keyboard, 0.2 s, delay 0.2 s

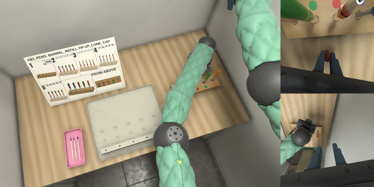R 384 655 656, 19 95 -24, 78 1 63, 30. L 303 1009 554, 0 100 0, -100 0 1, 14. Base. Camera 1068, 0 93 37, 100 0 0

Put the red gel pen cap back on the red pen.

R> a1 L> a7 r42 s13 x14
